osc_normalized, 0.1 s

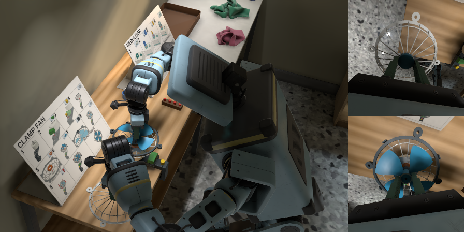R 477 -11 152, 1 0 -100, 30 -95 0, 30. L 465 308 197, 1 0 -100, -17 -99 0, 39. Base. Camera 229 1087 1303, 7 -73 -68, -98 -17 8

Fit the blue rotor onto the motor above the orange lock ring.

[0.000, 0.000, -0.029, 0.000, 0.000, 0.000, 1.00, 0.000, 0.000, 0.000, 0.000, 0.000, 0.000, 1.00, 0.000, 0.000, 0.000]
